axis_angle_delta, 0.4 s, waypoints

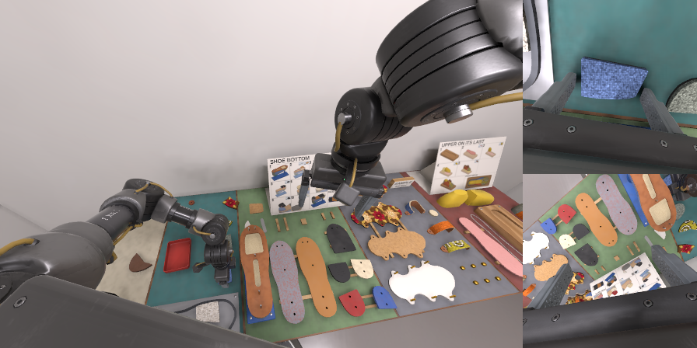R 378 -81 1286, 0 0 -100, 0 100 0, 110. L 317 205 818, 0 0 -100, 95 30 0, 90. Base. Camera 130 18 1603, 69 15 -71, 22 -98 0

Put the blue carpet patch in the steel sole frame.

right position: 0.0 0.0 0.0
left position: 0.0 0.0 0.0; gripper: 6.7
base: 0.0 0.0 0.0
